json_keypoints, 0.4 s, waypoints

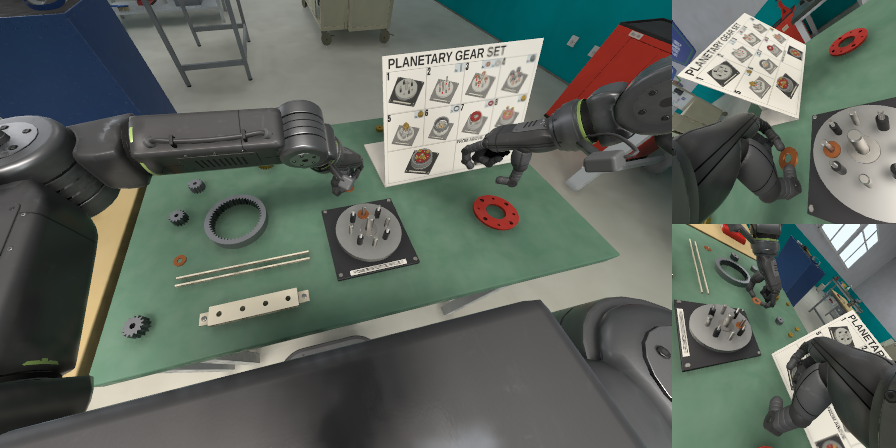R 353 -343 181, 1 0 -100, 82 58 0, 26, tips 14 13 90, 13 66 92, 5 37 62, -8 34 55, -18 33 49. L 445 -113 108, 1 0 -100, -61 79 0, 12, tips 15 -22 91, 14 -55 92, 5 -37 53, -8 -35 47, -18 -35 43. Base. Head -13 57. Camera 121 -17 478, 53 -12 -84, -22 -98 0
{"right": {"points": [352.6, -342.4, 300.7, 334.5, -356.0, 180.7, 372.1, -329.5, 180.8], "thumb": [13.6, 12.7, 90.2], "index": [13.1, 65.9, 92.0], "middle": [5.3, 36.7, 61.9], "ring": [-8.5, 33.9, 55.1], "little": [-18.3, 33.5, 49.3]}, "left": {"points": [444.4, -113.6, 227.8, 435.4, -100.6, 107.8, 455.0, -126.1, 107.9], "thumb": [14.6, -21.5, 90.8], "index": [14.4, -55.4, 91.7], "middle": [5.2, -37.3, 53.0], "ring": [-8.3, -35.4, 47.4], "little": [-18.3, -34.9, 43.0]}, "base": [0.0, 0.0, 0.000], "head": [-0.218, 0.993]}

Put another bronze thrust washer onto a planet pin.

{"right": {"points": [352.4, -342.5, 300.5, 334.2, -356.2, 180.5, 371.8, -329.6, 180.6], "thumb": [13.5, 12.7, 90.2], "index": [12.8, 66.0, 92.0], "middle": [5.3, 36.7, 61.4], "ring": [-8.5, 33.9, 54.6], "little": [-18.1, 33.5, 49.4]}, "left": {"points": [377.5, -187.6, 213.3, 372.6, -179.0, 93.3, 382.8, -196.2, 93.4], "thumb": [14.3, -26.2, 88.6], "index": [15.6, -48.6, 88.7], "middle": [5.2, -37.3, 52.9], "ring": [-8.4, -34.7, 48.0], "little": [-18.0, -34.9, 43.1]}, "base": [0.0, 0.1, 0.000], "head": [-0.215, 0.992]}
